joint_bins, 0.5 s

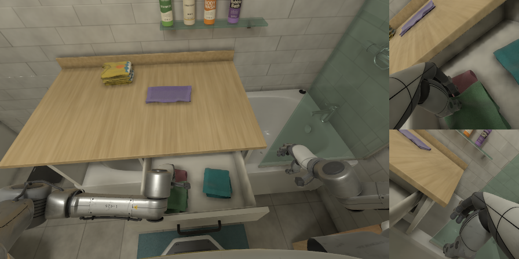R joints 24 89 -88 124 -33 -44 122, 423 -397 878, 17 0 -98, 98 1 17, 54, tips 13 16 134, 25 86 136, 6 86 136, -11 87 131. L joints 33 36 -88 120 4 -86 98, 407 69 787, -15 0 -99, -99 0 15, 2, tips 17 -42 134, 24 -60 135, 6 -60 135, -11 -55 132. Torso joints 818. Base. Head -5 52. Camera 129 -8 1515, 61 -5 -79, -8 -100 0

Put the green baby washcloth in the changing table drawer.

128 128 128 128 128 128 128 133 128 128 128 128 128 128 128 128 128 128 128 128 123 124 122 107 87 139 137 0 128 127 127 128 128 128 128 128 128 128 128 128 128 128 128 128 128 128
